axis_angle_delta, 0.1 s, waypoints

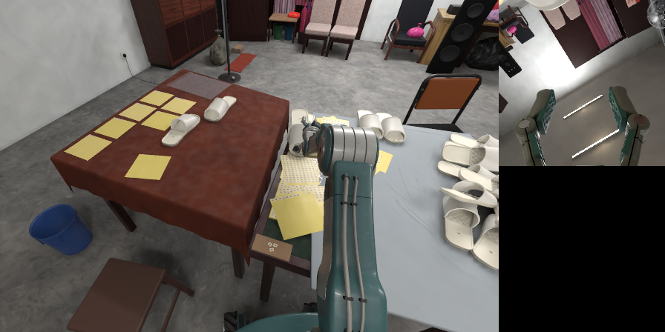R 796 -185 925, 96 -24 -13, 27 85 45, 48. Base. Head -6 46. Camera 23 146 1484, 69 -7 -72, -10 -99 0

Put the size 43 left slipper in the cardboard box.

position: -1.9 1.2 -2.0; rotation: 0.98 -0.13 -0.13 19.0; gripper: 2.7
head: -0.5 -0.1
